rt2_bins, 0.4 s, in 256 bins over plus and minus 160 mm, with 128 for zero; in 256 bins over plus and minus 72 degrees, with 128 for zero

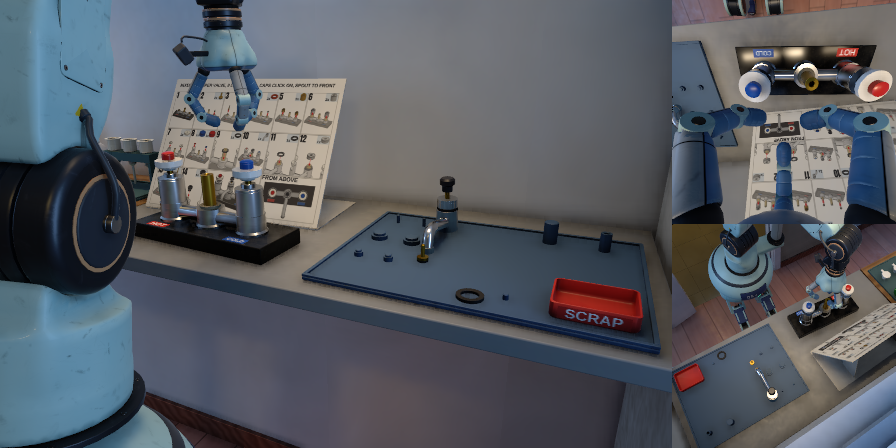R 383 145 201, 1 -1 -100, 53 85 0, 40, tips 0 -30 136, 24 14 131, -23 13 131. Base. Camera -257 -404 308, 83 46 -32, 48 -88 -2

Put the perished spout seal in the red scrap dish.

0 110 160 115 128 128 128 209 128 137 121 117 121 122 138 122 122 128 128 128
